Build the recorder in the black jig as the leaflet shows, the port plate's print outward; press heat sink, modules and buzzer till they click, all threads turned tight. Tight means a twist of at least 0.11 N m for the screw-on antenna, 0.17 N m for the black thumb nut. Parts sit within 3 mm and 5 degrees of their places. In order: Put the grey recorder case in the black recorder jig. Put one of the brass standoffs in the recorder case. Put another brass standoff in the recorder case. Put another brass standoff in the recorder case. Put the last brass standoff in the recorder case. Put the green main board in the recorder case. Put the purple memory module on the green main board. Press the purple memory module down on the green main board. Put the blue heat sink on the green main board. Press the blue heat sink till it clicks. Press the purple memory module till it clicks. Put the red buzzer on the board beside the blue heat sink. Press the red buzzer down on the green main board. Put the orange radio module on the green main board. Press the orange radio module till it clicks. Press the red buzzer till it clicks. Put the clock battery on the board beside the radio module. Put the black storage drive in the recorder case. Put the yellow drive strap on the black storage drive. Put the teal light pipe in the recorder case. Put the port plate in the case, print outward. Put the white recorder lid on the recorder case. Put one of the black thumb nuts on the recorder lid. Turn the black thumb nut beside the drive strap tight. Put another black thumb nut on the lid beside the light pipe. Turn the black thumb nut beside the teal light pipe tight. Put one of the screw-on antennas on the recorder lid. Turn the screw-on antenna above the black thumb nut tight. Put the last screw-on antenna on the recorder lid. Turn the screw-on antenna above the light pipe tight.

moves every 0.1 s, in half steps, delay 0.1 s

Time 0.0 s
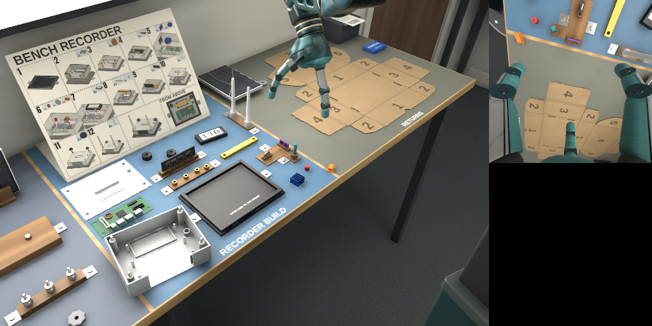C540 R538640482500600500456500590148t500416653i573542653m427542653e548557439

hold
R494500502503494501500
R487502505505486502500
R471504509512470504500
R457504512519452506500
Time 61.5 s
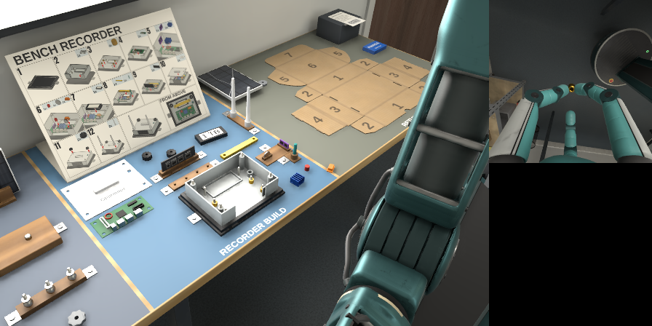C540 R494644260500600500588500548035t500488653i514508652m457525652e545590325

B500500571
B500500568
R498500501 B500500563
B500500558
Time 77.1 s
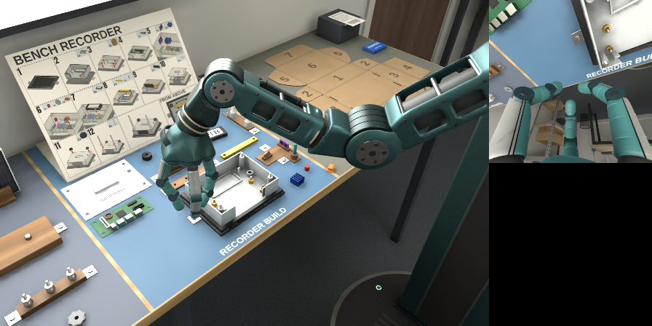C540 R473644389503596471597491479030t500476653i520512652m480512653e553609398

B565500501
B561500501
B555500500
B545500500
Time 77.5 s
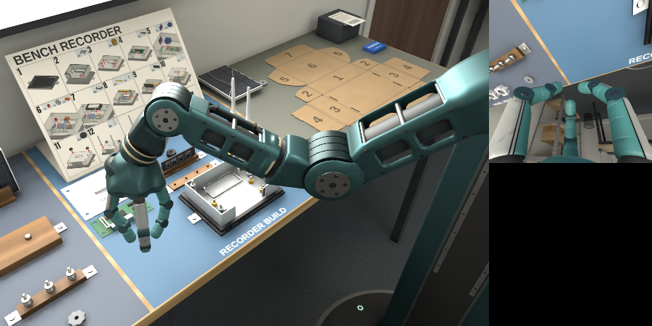C540 R455644370503596471597491479030t500476653i520512652m480512653e534609380

B532500500
B518500500
hold
hold
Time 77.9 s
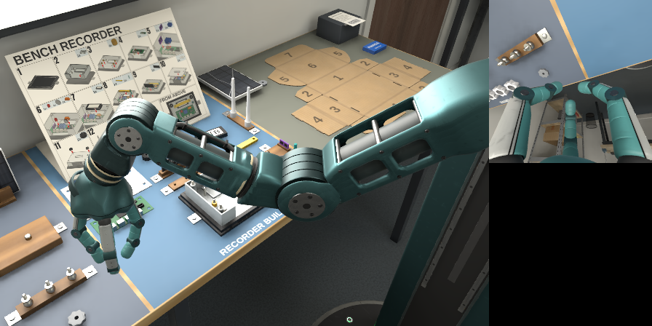C540 R446644361503596471597491479030t500476653i520512652m480512653e524609369

hold
R502500500
hold
hold
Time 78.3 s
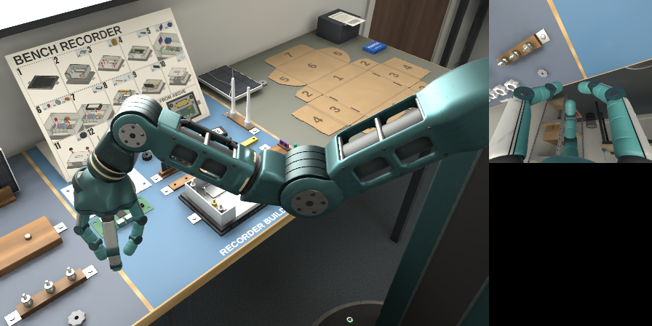C540 R447643362503596471597491479030t500476653i520512652m480512653e524609369

hold
hold
hold
hold
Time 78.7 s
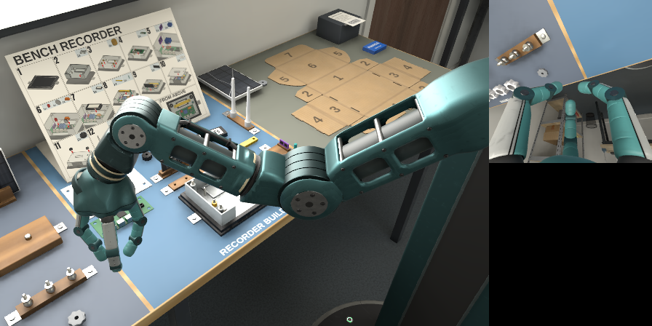C540 R447644362503596471597491479030t500476653i520512652m480512653e524609369

R498504508502504498500t500501500m501500500
R497508522506510498500
R492516544510518496500
R488522563514526495500
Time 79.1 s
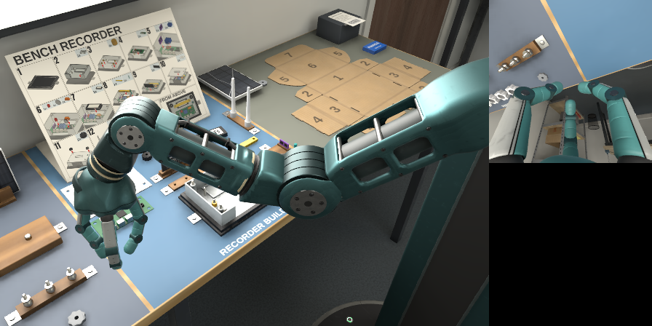C540 R446645365502596473596490474029t500477653i520512652m480511653e524609370

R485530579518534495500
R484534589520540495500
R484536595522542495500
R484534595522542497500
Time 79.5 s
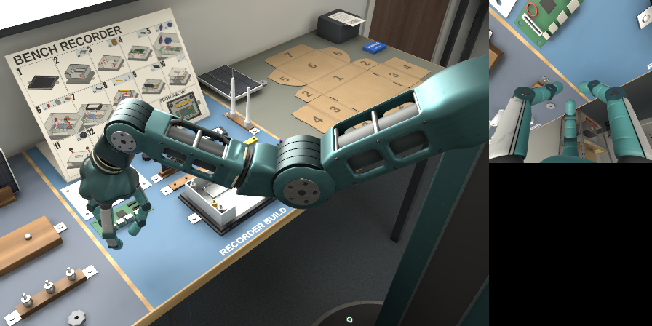C540 R443651382501599484586491450029t500477653i520512652m481511653e522607372

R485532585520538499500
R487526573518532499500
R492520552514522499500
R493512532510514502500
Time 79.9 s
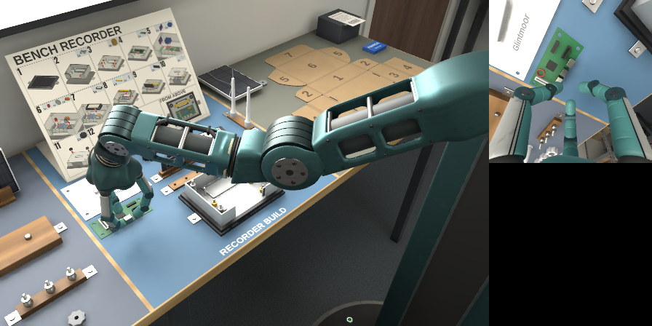C540 R440657399501600497571497430029t500477653i520512652m481511653e518600376

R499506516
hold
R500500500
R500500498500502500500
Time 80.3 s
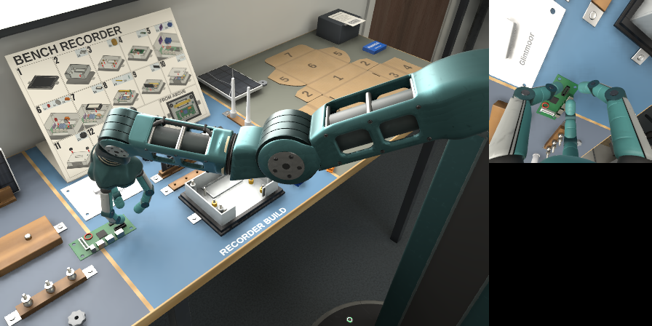C540 R440658402500600500568500427029t500477653i520512652m481511653e517598377

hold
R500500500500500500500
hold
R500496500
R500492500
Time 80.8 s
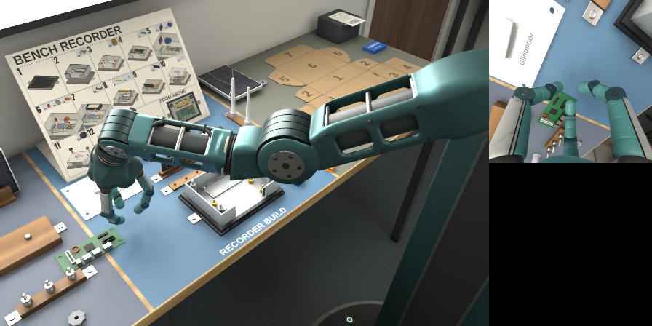C540 R440659402500600500568500426029t500477653i520512652m481511653e517598377

R500490500
R500490500
R500488500
R500490500
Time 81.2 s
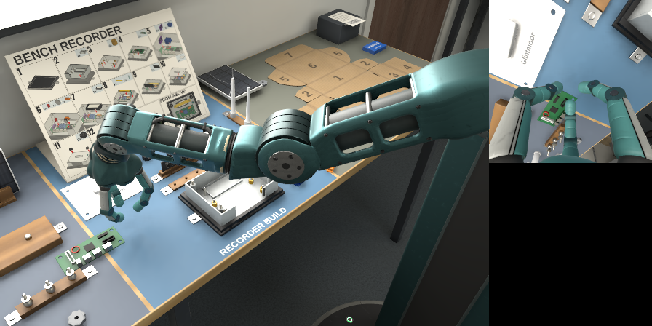C540 R440657402500600500568500426029t500477653i520512652m481511653e517598377

R500494500
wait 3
Rt500501500i499499500m501500500
hold
Rt500501500
hold
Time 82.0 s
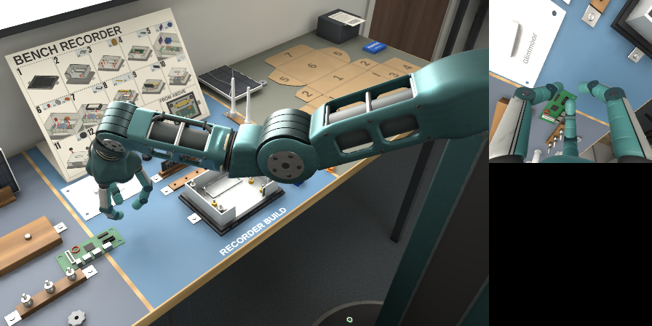C540 R440656402500600500568500426027t500478653i519511652m481511653e517598377

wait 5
B504500500
B516500500
B531500500
R496504494 B539500500
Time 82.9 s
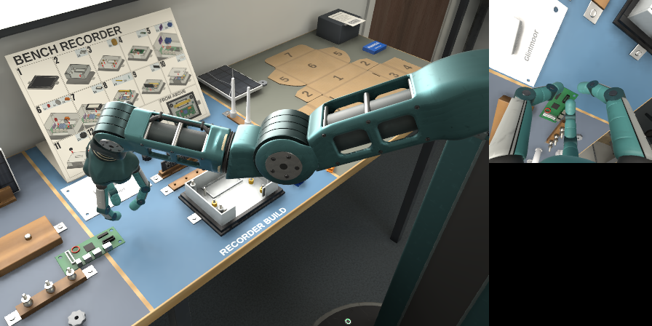C540 R438655400499600500568500426027t500478653i519511652m481511653e515598375

B534500500
B519500500
hold
hold
